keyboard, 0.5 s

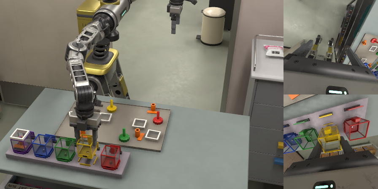R -218 997 1157, -3 100 -9, 97 0 -24, 58. L 168 817 1828, 0 100 0, -24 0 -97, 110. Base. Camera 1123, 0 56 83, 100 0 0

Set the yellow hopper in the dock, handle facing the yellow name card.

R> f19 x5
